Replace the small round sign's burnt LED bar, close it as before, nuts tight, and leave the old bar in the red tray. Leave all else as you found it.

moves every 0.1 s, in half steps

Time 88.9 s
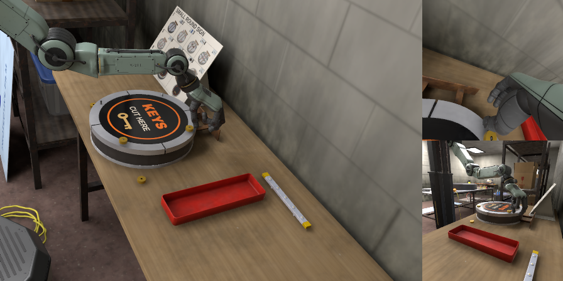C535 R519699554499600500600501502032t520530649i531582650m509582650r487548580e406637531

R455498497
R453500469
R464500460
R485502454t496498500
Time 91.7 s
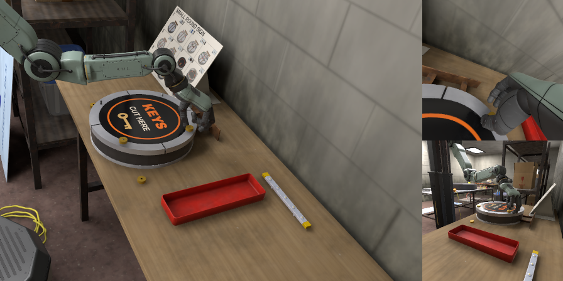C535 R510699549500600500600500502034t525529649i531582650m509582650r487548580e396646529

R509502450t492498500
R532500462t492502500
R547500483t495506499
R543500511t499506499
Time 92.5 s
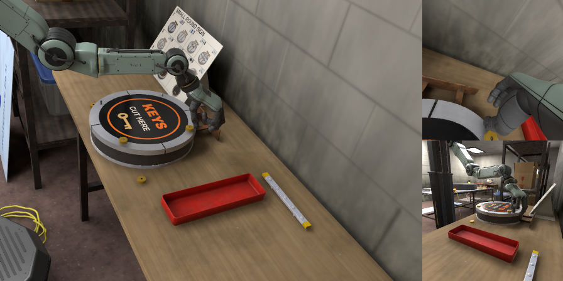C535 R519699554499600500600501502032t519531648i531582650m509582650r487548580e406637531

R454498494
R443500468
R446500459
R464502468t496498501
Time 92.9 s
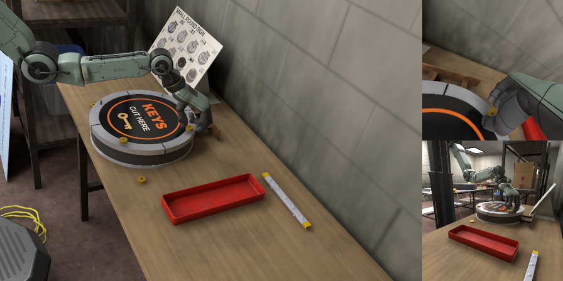C535 R508699549500600500600500502033t521530648i531582650m509582650r487548580e395648529

R488500486t496499500
R499500496t499500500
hold
R501500498
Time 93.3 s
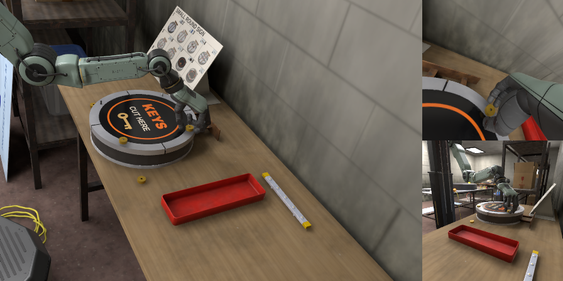C535 R508699548500600500600500502033t519530649i531582650m509582650r487548580e393649528

R515500486
R532502470
R545502474
R549500490
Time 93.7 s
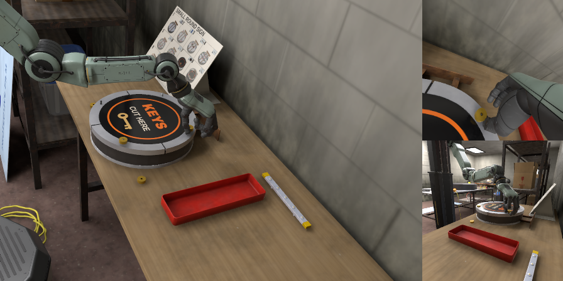C535 R515700543499600500600501502035t518528649i531582650m509582650r487548580e399645526

R542498515501500498500t501502500
R529498536t501503500
R513500554t501501500
R498500564t503500500
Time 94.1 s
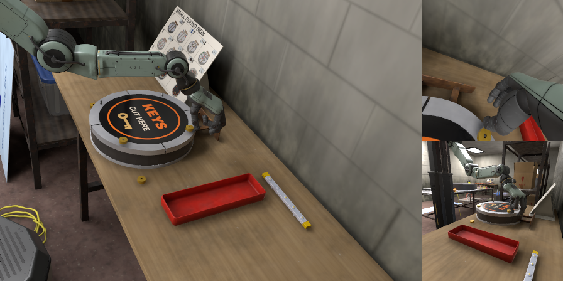C535 R520699551500600500600500502032t519531649i531582650m509582650r487548580e406637530

R473500536t501499500
R453498496
R453500469
R464500460
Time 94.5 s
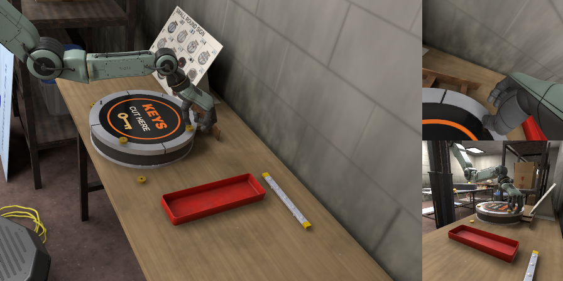C535 R513699552501600500600499502031t523532649i531582650m509582650r487548580e398645530

R485502454t496498500
R508502452t492499500
R532500464t491503499
R547500483t494507499
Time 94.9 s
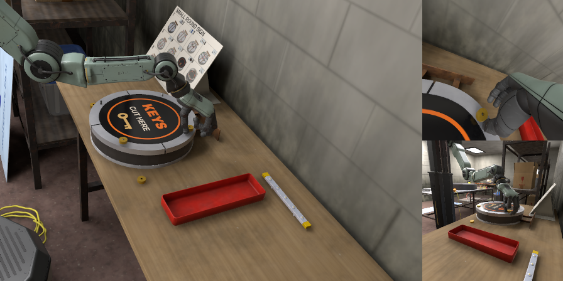C535 R515699543500600500600500502036t517527649i531582650m509582650r487548580e398645526

R545500509t498507499
R530500534t502503500
R513498554t503500500
R498498562t504499500
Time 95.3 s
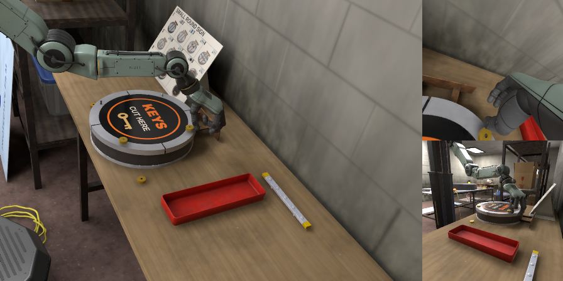C535 R520699550500600500600500502031t517532648i531582650m509582650r487548580e406638530

R473500534
R456500495t501499500
R453502469
R464498460
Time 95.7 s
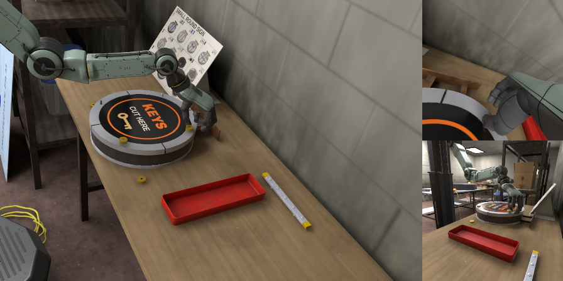C535 R512699551501600500600499502031t525532648i531582650m509582650r487548580e398645530

R485500454
R509502450t492499500
R532502462t492503500
R547500483t494506499
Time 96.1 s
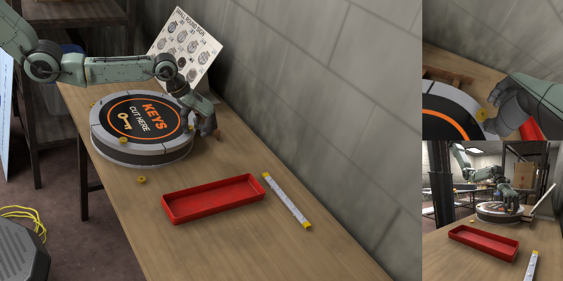C535 R515699543500600500600500502035t517527649i531582650m509582650r487548580e398645526

R545498511t498506499
R531498534t501503500
R513498554t503500500
R497498560
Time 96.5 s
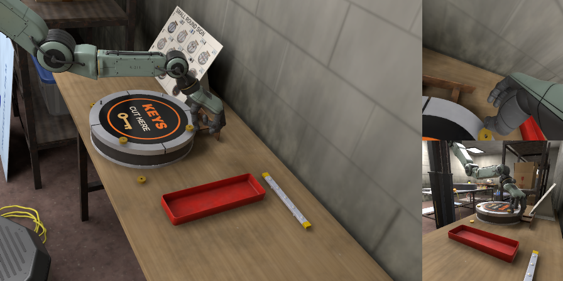C535 R520699552500600500600500502032t518531649i531582650m509582650r487548580e406637530

R473500534
R456500495
R453502469t501500500
R464500460
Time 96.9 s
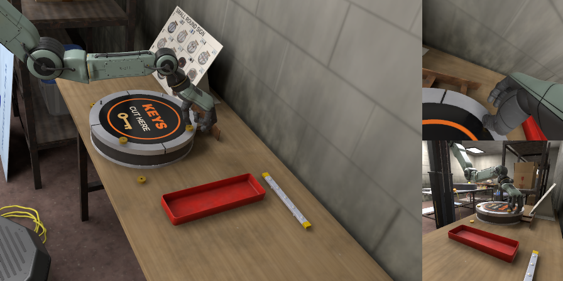C535 R512699551501600500600499502031t525532648i531582650m509582650r487548580e398645530

R485502454t496497500
R509502450t492498500
R532500462t492502500
R547500483t494506499
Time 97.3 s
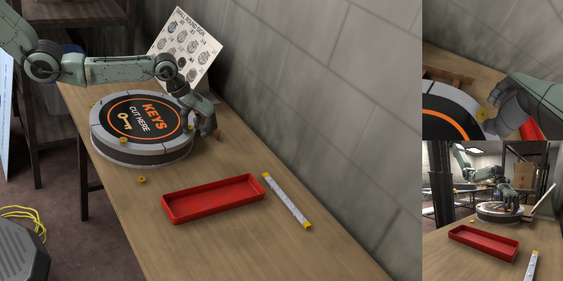C535 R515699543500600500600500502036t517527649i531582650m509582650r487548580e398645526

R543498511t498507499
R530500534t500504500
R513498554t503501500
R498498562
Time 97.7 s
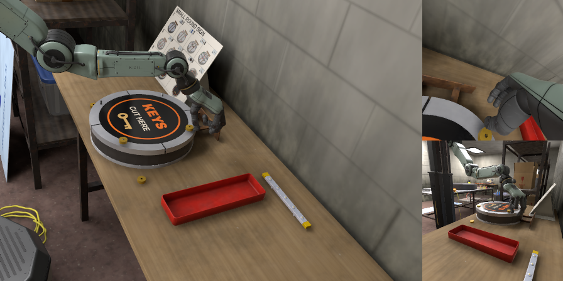C535 R520699552500600500600500502031t517532648i531582650m509582650r487548580e406638530

R475500534t504498500
R456500495t501499500
R443500466
R444496458
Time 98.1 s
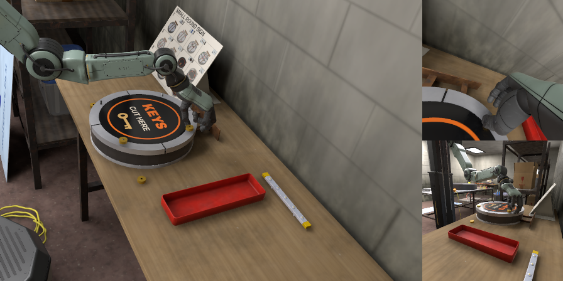C535 R511699551501600500600499502031t524531648i531582650m509582650r487548580e397645530

R464498466
R488500484t496499500
Rt499499500
hold
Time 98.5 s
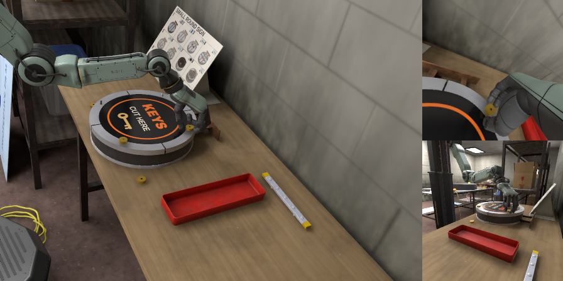C535 R508699547500600500600500502033t519530648i531582650m509582650r487548580e393649528

R502500499
R515500486
R531502474
R545502476
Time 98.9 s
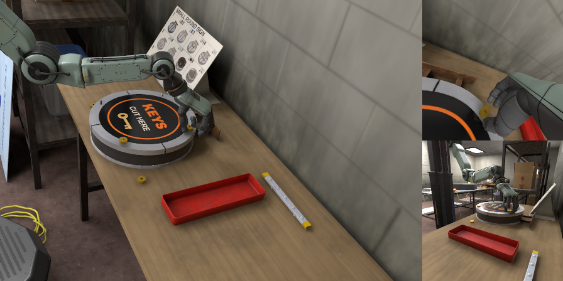C535 R512699544500600500600500502035t518527649i531582650m509582650r487548580e396647527

R549500490t501501500
R542498513500500500500t502504500
R529498536t502503500
R512498556t503502500
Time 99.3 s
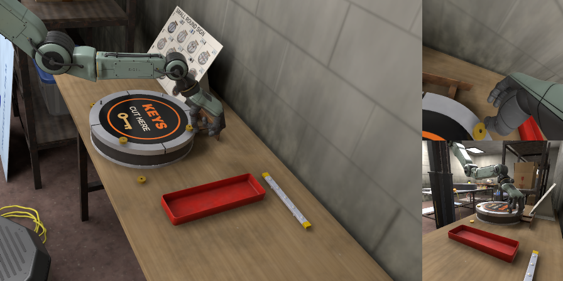C535 R520699548499600500600501502032t518531648i531582650m509582650r487548580e405638528

R497500566
R475500536t501500500
R456498495t499499500
R453502469
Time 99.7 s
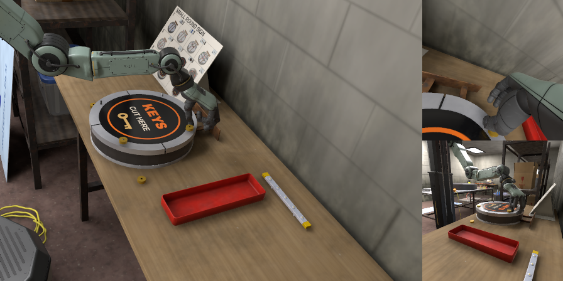C535 R514699553500600500600500502032t521531649i531582650m509582650r487548580e401642531

R463500462
R484502456
R506502452t492499500
R532500462t492503499
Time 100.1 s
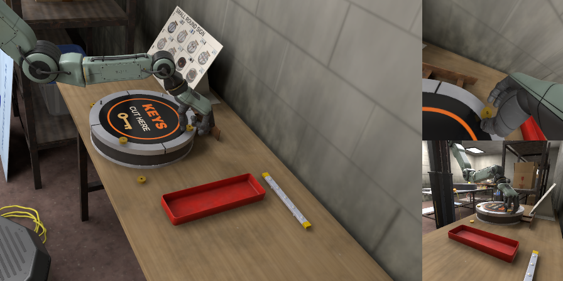C535 R511699546500600500600500502039t522524650i531582650m509582650r487548580e396647527

R548500481t494507499
R545498509t498507499
R531500536t501504500
R513498556t503500500
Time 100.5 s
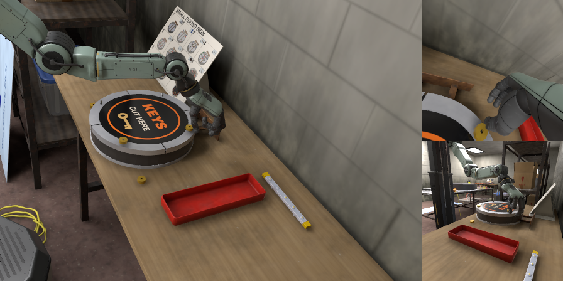C535 R520699548499600500600501502031t516532648i531582650m509582650r487548580e405638528

R497498560
R476500532
R456500495
R453502469
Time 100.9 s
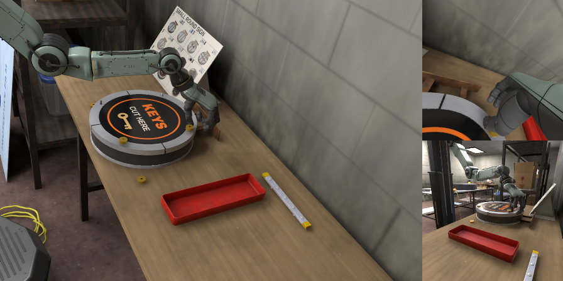C535 R514699553500600500600500502032t521531649i531582650m509582650r487548580e401642531

R464500460
R485500454
R508502452t493499500
R532500462t493503499
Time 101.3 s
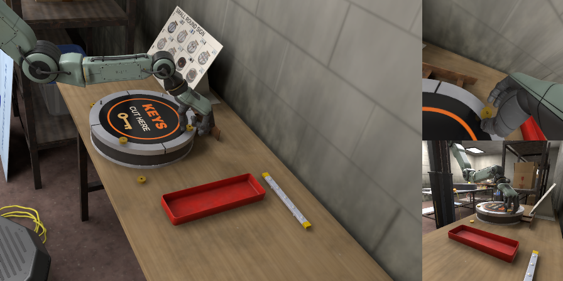C535 R511699546500600500600500502039t522524649i531582650m509582650r487548580e396647527

R548498481t494507499
R543500511t499506499
R529500536t501502500
R513498556t503500500
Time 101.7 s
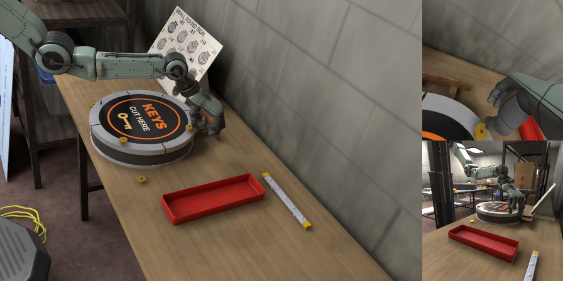C535 R520699548499600500600501502031t517531648i531582650m509582650r487548580e405638528

R498498562
R476500532
R456500493
R453500469t500499500
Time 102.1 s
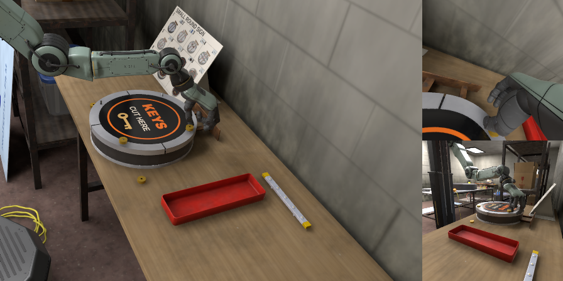C535 R514699553500600500600500502032t521531648i531582650m509582650r487548580e401642531

R463498462
R485502454
R509504450t494501500
R533500466t496504500
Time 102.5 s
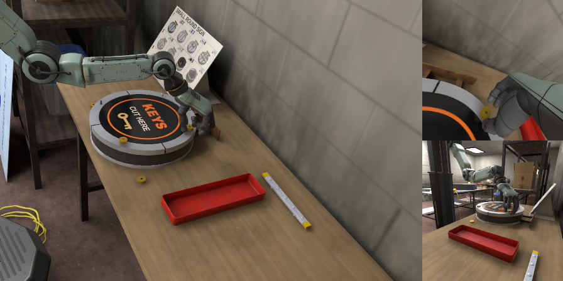C535 R512699544500600500600500502036t518526649i531582650m509582650r487548580e397646527

R546500487t499506500
R540498512t501505500
R529498536t502502500
R513498554t502500500
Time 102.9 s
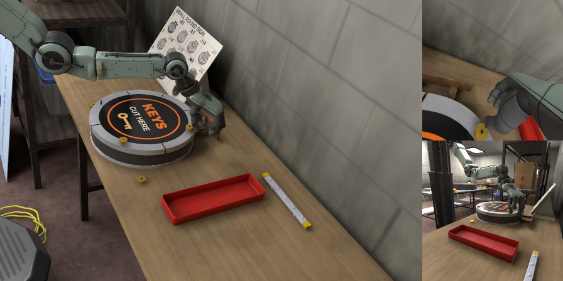C535 R520699548499600500600501502031t518532649i531582650m509582650r487548580e405638528

R497500560t502498500
R476500532
R456500495
R443500468
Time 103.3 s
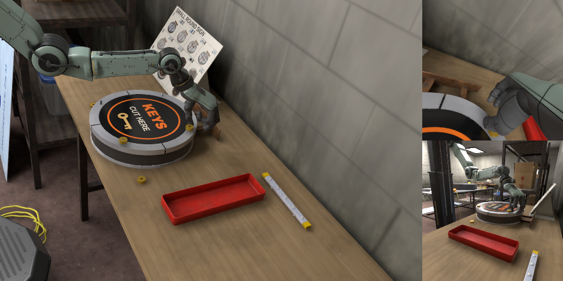C535 R515699554500600500600500502032t520530649i531582650m509582650r487548580e401642531

R444496458
R464498466t497500500
hold
R501500498
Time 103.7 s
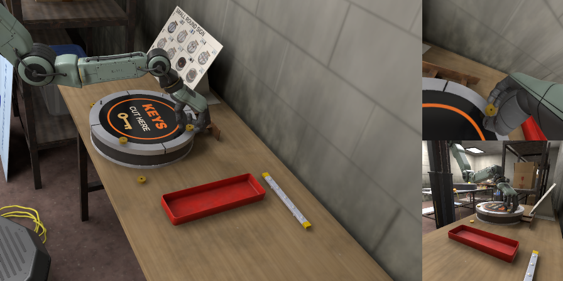C535 R508699548500600500600500502033t519530649i531582650m509582650r487548580e393649528

hold
R501500498
R513500483
R532502470
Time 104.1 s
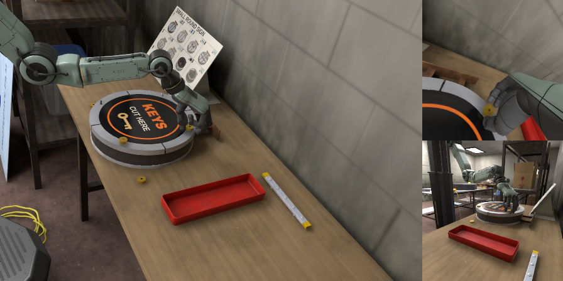C535 R509699546500600500600500502033t519530649i531582650m509582650r487548580e394648527

R545502474
R549502490
R542498515
R529498536
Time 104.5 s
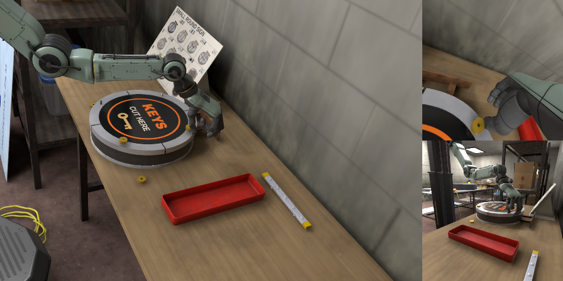C535 R519699544499600500600501502033t519530649i531582650m509582650r487548580e404640527

R513498554
R496500561t502499500
R473500536t501499500
R453500496
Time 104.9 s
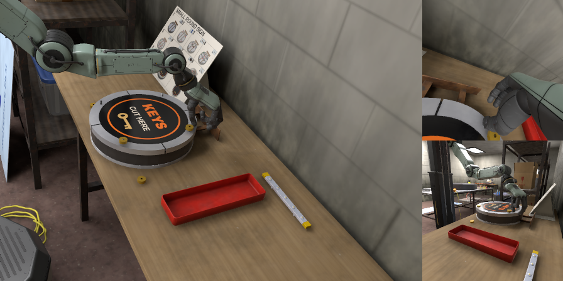C535 R518699555499600500600501502032t520530649i531582650m509582650r487548580e404639532

R445498469
R446496457500500500500
R464498466t497500500
hold
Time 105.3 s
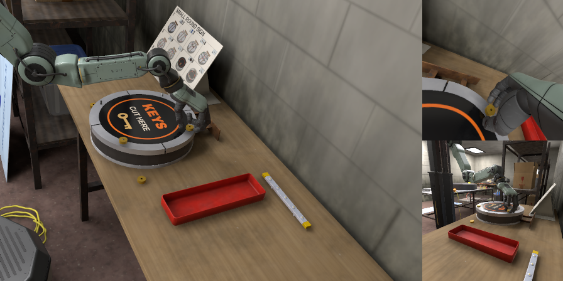C535 R507698548500600500600500502033t520530649i531582650m509582650r487548580e393649528

hold
R500502500
Rt500502500i500498500m500499500
Rt500506500i500495500m500495500
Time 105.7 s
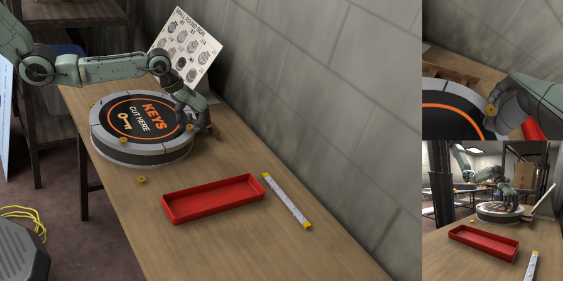C535 R508699548500600500600500502032t519530649i531581650m509582650r487548580e393649528

Ri500495500
Rt500505500i500494500m500495500
Rt500505500i500494500m500495500
Rt500505500i500494500m500495500
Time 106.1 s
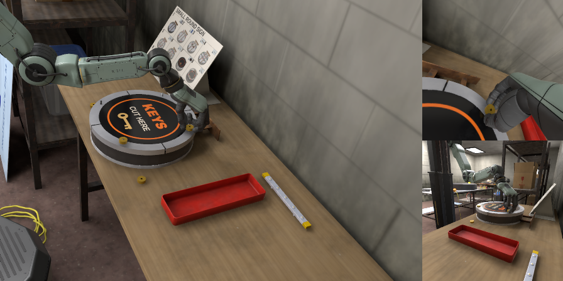C535 R508699548500600500600500502020t519536649i531575651m509575650r487548580e393649528

Rt500502499i499498499m500499499
Rt501507497i499497498m499498498r500500498
Rt501512496i499495498m499496498r500500496
Rt501514496i499493498
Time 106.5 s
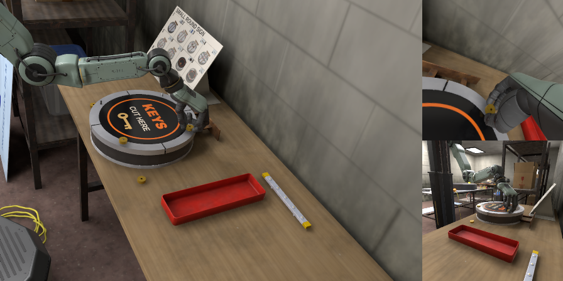C535 R507699548500600500600500502017t519538648i531574650m508574649r487548577e393649528

R500498500500498500500t501512497r500500496
R500500500500484500500r500500497
R500500500500468500500t502511497m500496498r500500497
R501500498500454500500r500501497
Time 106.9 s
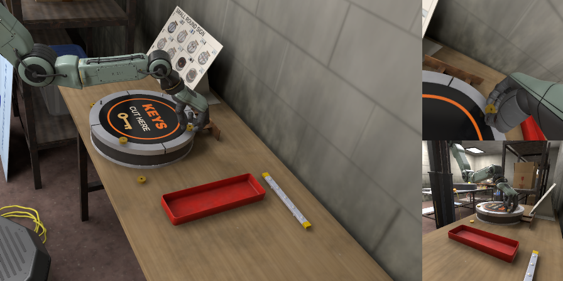C535 R507699548500600499598501519017t519538648i531574650m508574649r487548573e394649526

R501500498500444500500
R501500498502440501500r500501497
R502500499502440501500
R500500500502438501500r500501497
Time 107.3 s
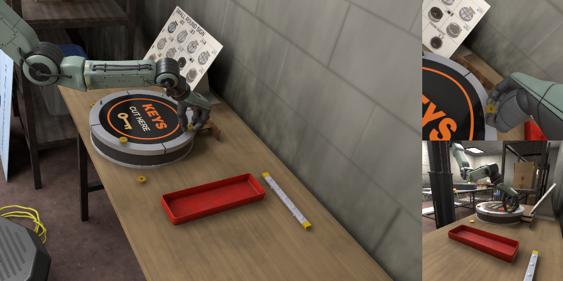C535 R508699547500600499580501560017t519538648i531574650m508574649r487550569e399645521

R500498500500442500500
R501498498500450500500
R500500500502456501500i498492498r499501499
R500500500502458501500
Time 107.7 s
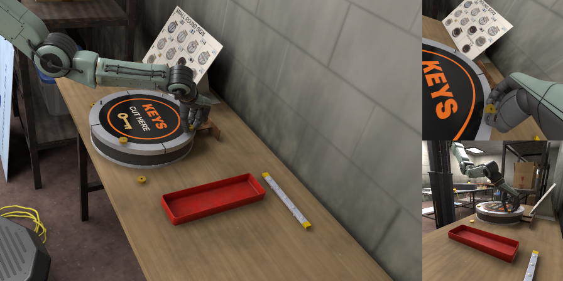C535 R508699547500600500552500585017t519538648i531574650m508574649r486551567e409635518

R501498498500466500500
hold
hold
hold
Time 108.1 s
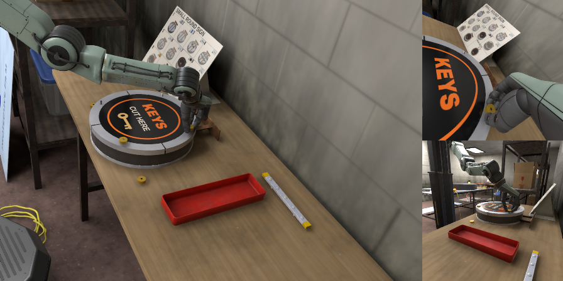C535 R508699547501600500542500591017t519538648i531575650m508574649r486551567e414628517

R500486500
R499472498
R493464483
R483466466
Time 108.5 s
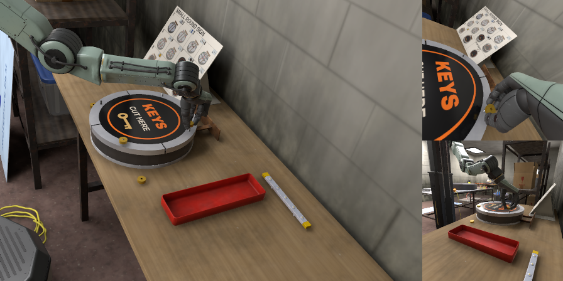C535 R507694546501600499543500590017t519538648i531574650m508574649r486551567e413630517

R470484439
R460506417501502502500
R457518408
R457520406499502502500
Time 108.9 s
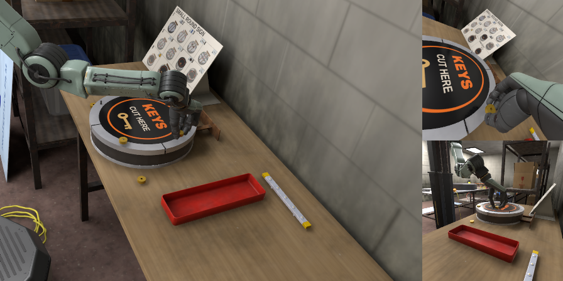C535 R498694527500600500544500590017t519538648i531574650m508574649r486551567e405639509

R459518408499504502500
R457518408
R457518408500502500500
R457518408
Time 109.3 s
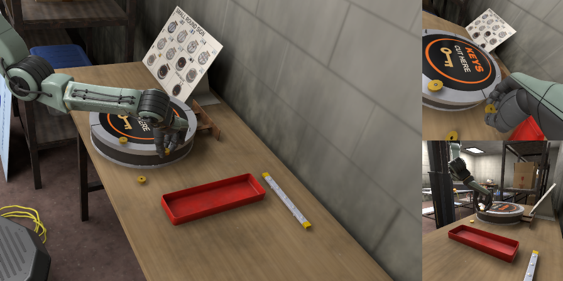C535 R489698506501600500546499589017t519538648i531574650m508574649r486551567e397645500

R459520408498502501500
R458526410498504501500
R463540420
R470558434
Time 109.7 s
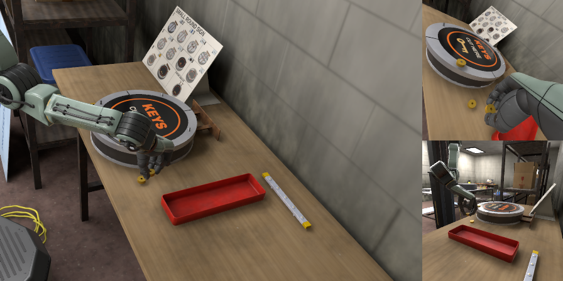C535 R480705488501600500547500588017t519538648i531574650m508574649r486551567e391648493

R482570461499500502500
R493572488
R500554500
R499532502
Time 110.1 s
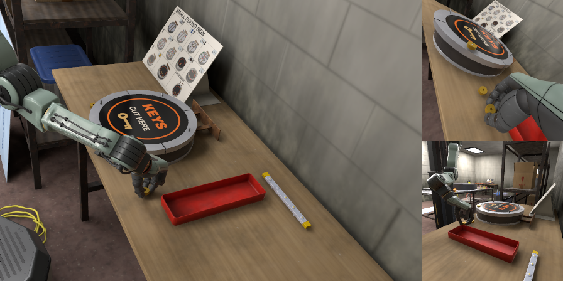C535 R479719485500600500547500588017t519538648i531574650m508574649r486551567e392646490

R500512500
hold
hold
hold
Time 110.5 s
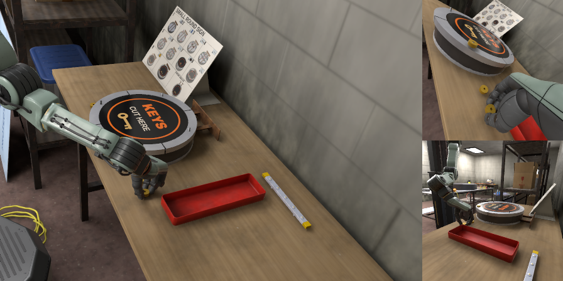C535 R479720484500600500547500588017t519538648i531574650m508574649r486551567e392646490

Rt501508498i499493498m500498500
Rt500503500i500498500m500499500
Rt500499500i500501500m500500499
Rm500501500
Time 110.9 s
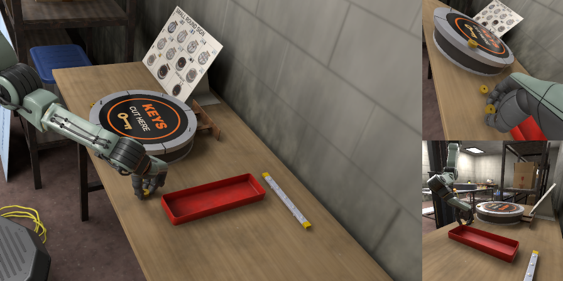C535 R479720484500600500547500588019t518536649i531575650m508574649r486551567e392646490

Ri500501500m500501500
Rt501500500i500502500m500502500
Rt501497500i500504500m500504500
Rt501493500i499509500m500507500r500499504
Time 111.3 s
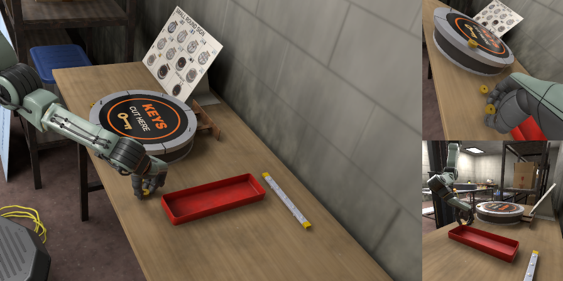C535 R479720484500600500547500588024t519534648i531578650m508578649r486551567e392646490

Rt500494500r500499506
Rt500497500i499506499r501499506
Ri500503499r501499506
Ri501500500m500500501r500499506
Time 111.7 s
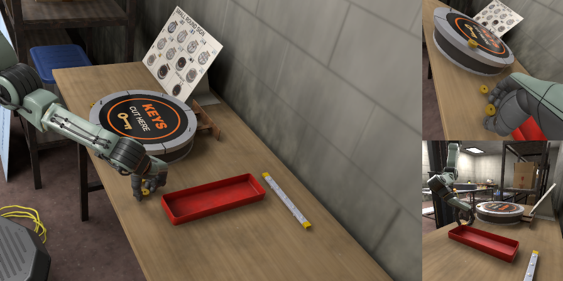C535 R479720484500600500547500588035t519530648i530585649m508582649r487550575e392646490

R500496500i501498500r500499505
R500484500i500497500
R499468502500502500500i500498500
R496448505500510500500
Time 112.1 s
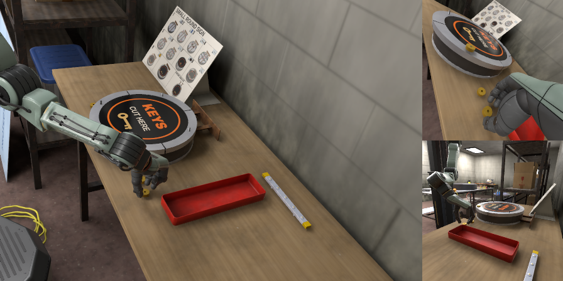C535 R479716485500600500548500588033t519530648i531583650m508582650r487549579e391647490

R493434510500518500500
R489436516500526500500
R485450523500538500500
R483462528502546501500
